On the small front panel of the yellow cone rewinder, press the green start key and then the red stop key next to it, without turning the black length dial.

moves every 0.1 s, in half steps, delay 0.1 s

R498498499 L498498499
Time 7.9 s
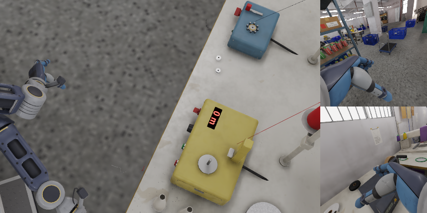C565 R491796288594534503505496400080t513490603i518589604m503590605r489590602e387768367 L436798411545582536557505418081t513510603i518411604m503411605r489410602e367714350

Lt506497501i500497499m500499500
Lt531478501i501492497m500492499r500497499
Lt549452489i503479488m500481496r499489496
Lt543431472i504474481m500470487r497477487
Lt510425460i504477481m500471483r496474483
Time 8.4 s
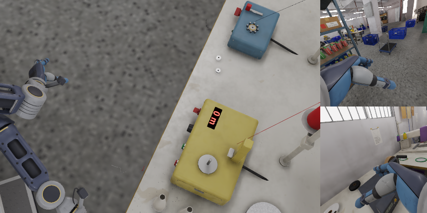C565 R491796288594534503505496400080t513490603i518589604m503590605r489590602e387768367 L436798411545582536557505418071t553481601i519398598m503397603r489403600e367714350

Lt489446469m500484489
Lt483471483i501496496m500492493r499492493
Lt489490495i501498498m500498498r500497497
Lt494501505i501505505m500523514r500509508
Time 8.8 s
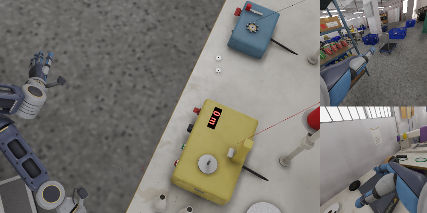C565 R491796288594534503505496400080t513490603i518589604m503590605r489590602e387768367 L436798411545582536557505418025t553416564i522383586m503374589r486381584e367714350

Lt492508511i502515512m501571512r503550518
Lt486514513i501522515m501589478r505583495
Lt482515510i501518511m501565453r505574459
Lt484511505i500511505r503539449
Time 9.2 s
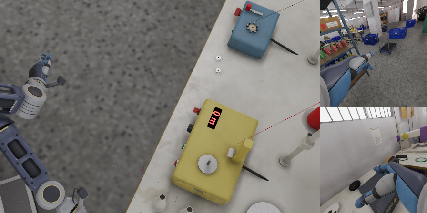C565 R491796288594534503505496400080t513490603i518589604m503590605r489590602e387768367 L436798411545582536557505418000t540425577i524400599m504457588r490448595e367714350

Lt492506502i500505502
Lt497502501m500500494
Lt499502501m500499495r500499496
Lt500502500
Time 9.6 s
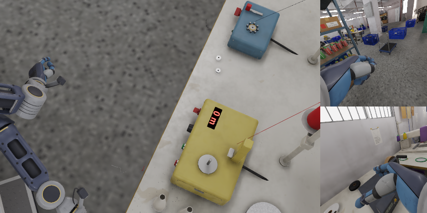C565 R491796288594534503505496400080t513490603i518589604m503590605r489590602e387768367 L436798411545582536557505418000t528433580i524407602m504467557r492469551e367714350

hold
Lt500501500
hold
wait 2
Le498500509
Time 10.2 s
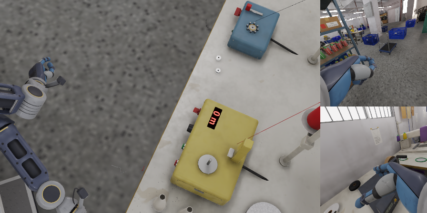C565 R491796288594534503505496400080t513490603i518589604m503590605r489590602e387768367 L436798411545582536557505418000t528435580i524407602m504466554r492468549e367714350

hold
hold
hold
hold
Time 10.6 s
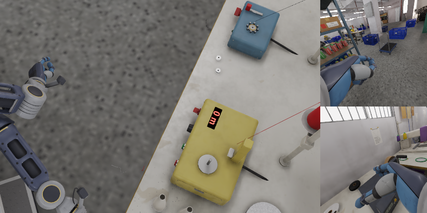C565 R491796288594534503505496400080t513490603i518589604m503590605r489590602e387768367 L436798411545582536557505418000t528435580i524407602m504466554r492468549e367714351

Le498500509
hold
hold
hold
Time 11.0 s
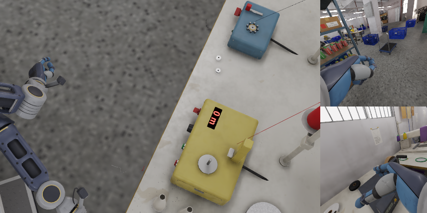C565 R491796288594534503505496400080t513490603i518589604m503590605r489590602e387768367 L436798411545582536557505418000t528435580i524407602m504466554r492468549e366714352

Le496500510
hold
Le495500517
hold
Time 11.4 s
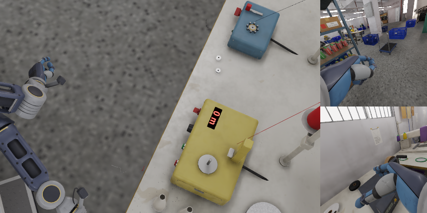C565 R491796288594534503505496400080t513490603i518589604m503590605r489590602e387768367 L436798411545582536557505418000t528435580i524407602m504466554r492468549e366714354

Le494502522
Le492504527
L500502503501502498500e491506540
L509510508503508497500e496508555
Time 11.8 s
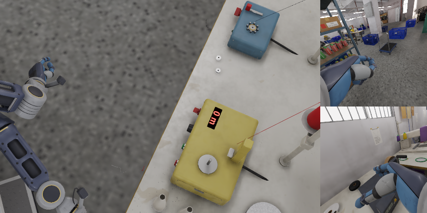C565 R491796288594534503505496400080t513490603i518589604m503590605r489590602e387768367 L436798411545581536557505418000t528435580i524407602m504466554r492468549e364714360

L522524517504516495500e505514573
L538538523507526495500e517524592
L551550524508534494500e524538612
L558556516508536491500e526554624
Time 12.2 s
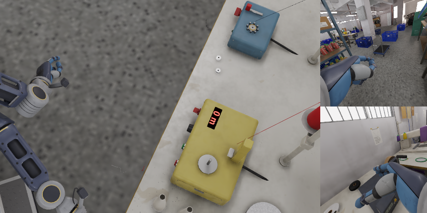C565 R491796288594534503505496400080t513490603i518589604m503590605r489590602e387768367 L444806416554578531542507409000t528435580i524407602m504466554r492468549e367719379

L561558506506536490500e529566621
L566556497506538490500e534572607
L567556490506538490500e535582603
L568556483505538491500e535594600
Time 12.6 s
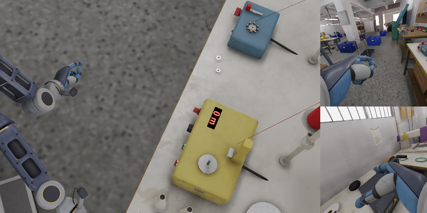C565 R491796288594534503505496400080t513490603i518589604m503590605r489590602e387768367 L459818416566573518516509402000t528435580i524407602m504466554r492468549e374735403

L571556477505538491500e532612600
L572556470505538491500e534618586
L574556464505536491500e539606561
L574556458504536493500e546588538
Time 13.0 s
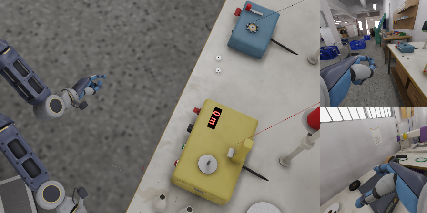C565 R491796288594534503505496400080t513490603i518589604m503590605r489590602e387768367 L475831409572569501490512401000t528435580i524407602m504466554r492468549e382758420

L574556456504538493500
L573556453502538491500
L573558450501538493500
L573558447501538496500e546574506
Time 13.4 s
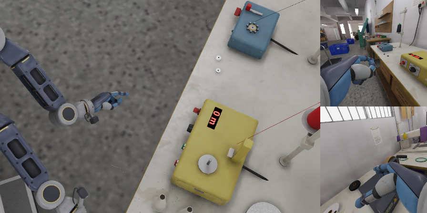C565 R491796288594534503505496400080t513490603i518589604m503590605r489590602e387768367 L492843399573566482464515408000t528435580i524407602m504466554r492468549e393773424

L573556447502538494500
L572558449502538494500
L572556449503538497500
L572558449503536497500
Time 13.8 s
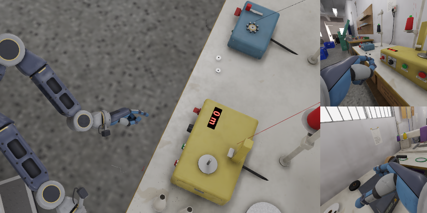C565 R491796288594534503505496400080t513490603i518589604m503590605r489590602e387768367 L507856387567564463440518422000t528435580i524407602m504466554r492468549e403789423

L573558450501532496500
L571558456501524498500
L563550465500516500500
L548534476500508500500
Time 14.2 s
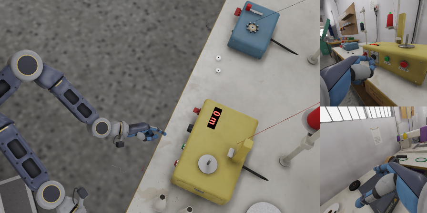C565 R491796288594534503505496400080t513490603i518589604m503590605r489590602e387768367 L522869377560564452427520435000t528435580i524407602m504466554r492468549e414803417

L529520485
L514506493
hold
hold
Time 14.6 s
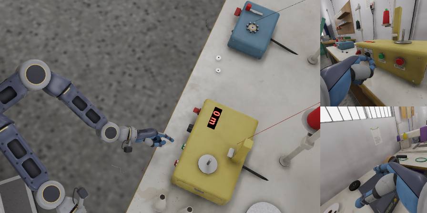C565 R491796288594534503505496400080t513490603i518589604m503590605r489590602e387768367 L526872375560564451426520435000t528435580i524407602m504466554r492468549e417806414

hold
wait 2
L497494497e497508503
Le493506505
hold
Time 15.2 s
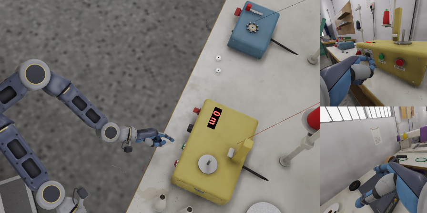C565 R491796288594534503505496400080t513490603i518589604m503590605r489590602e387768367 L526872375560564451426519435000t528435580i524407602m504466554r492468549e416807414

hold
L498502499
L501498498
L511498494
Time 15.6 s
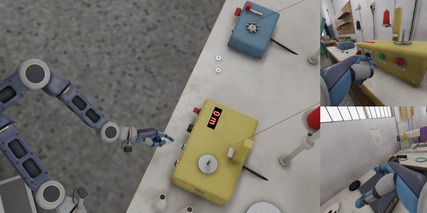C565 R491796288594534503505496400080t513490603i518589604m503590605r489590602e387768367 L526872375560564451426520435000t528435580i524407602m504466554r492468549e416807414

L521498489
L525498487
L525498487
L523498489
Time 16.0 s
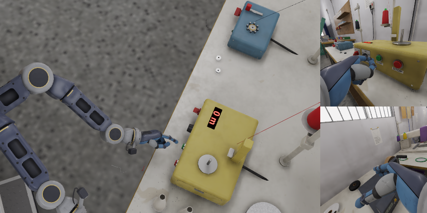C565 R491796288594534503505496400080t513490603i518589604m503590605r489590602e387768367 L531872373560564451426519435000t528435580i524407602m504466554r492468549e420808410

L522498487
L519498490
L515498492
L511498494
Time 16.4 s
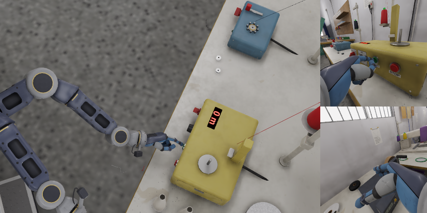C565 R491796288594534503505496400080t513490603i518589604m503590605r489590602e387768367 L536872372560564451426520435000t528435580i523408602m504466554r492468549e423808407

L509498492
L508498491500502500500i502498499
Li503497499
hold
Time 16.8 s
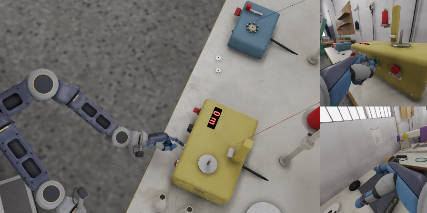C565 R491796288594534503505496400080t513490603i518589604m503590605r489590602e387768367 L536871372561563452428521434000t528435580i521411603m504466554r492468549e424809407

hold
L489500498i504496499
L472500502i505495498
L463498497i505496498
L460498478i501498499
